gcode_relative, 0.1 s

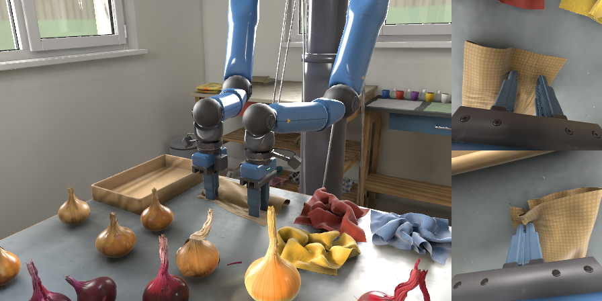R 519 -36 14, 0 0 -100, -100 -5 0, 2. L 525 116 15, 3 0 -100, 100 6 3, 30. Base. Camera 1262 589 452, -75 -58 -31, -60 80 -3

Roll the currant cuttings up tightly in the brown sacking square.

T1 G91 G1 X0.0 Y0.0 Z0.0 A0.0 B0.0 C0.0 S3.0
T2 G91 G1 X-1.2 Y0.0 Z-0.2 A0.0 B0.0 C0.0 S23.3
